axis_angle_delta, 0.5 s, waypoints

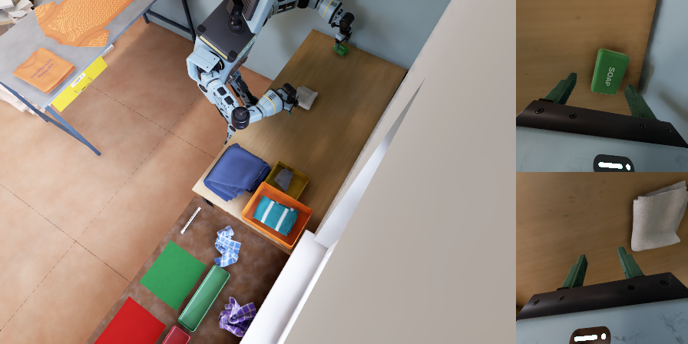R 499 -55 107, 8 20 -98, -6 98 20, 56. L 515 585 76, 2 8 -100, 26 96 9, 88. Base. Camera 958 -1069 1725, -23 31 -92, 84 54 -3

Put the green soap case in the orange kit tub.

right position: 0.0 0.0 0.0
left position: 0.0 1.5 -3.3; rotation: 0.01 -0.03 1.00 0.5
base: 0.0 0.0 0.0
